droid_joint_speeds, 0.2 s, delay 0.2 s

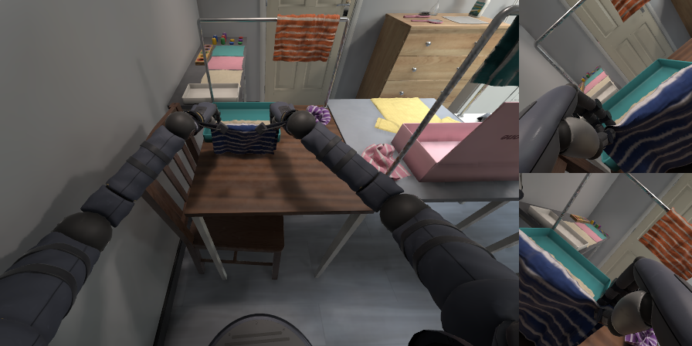R joints 53 22 -48 83 13 -52 41, 741 -98 922, 48 8 -87, 86 15 49, 0, tips 14 36 124, 17 50 125, 3 49 127, -12 47 121, -27 49 109. L joints 54 22 -45 79 20 -47 31, 755 107 921, 47 -11 -87, -85 21 -49, 0, tips 16 -44 122, 22 -57 125, 4 -54 124, -12 -48 121, -28 -53 109. Torso joints 637. Base. Head -4 48. Camera 129 -6 1347, 67 -5 -74, -7 -100 0

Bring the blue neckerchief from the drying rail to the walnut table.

[-0.17, 0.04, 0.01, 0.18, -0.17, 0.00, 0.11, 1.00, 0.000, 0.000, 0.000, 0.000, 0.000, 0.000, 0.000, 0.000, 0.000, 0.000, 0.000, 0.000, 0.000, 0.000, 0.000, -0.17, 0.07, 0.02, 0.20, -0.15, 0.01, 0.10, 1.00, 0.000, 0.000, 0.000, 0.000, 0.000, 0.000, 0.000, 0.000, 0.000, 0.000, 0.000, 0.000, 0.000, 0.000, 0.000, 0.000, 0.000, 0.000, 0.00, 0.00, 0.00]
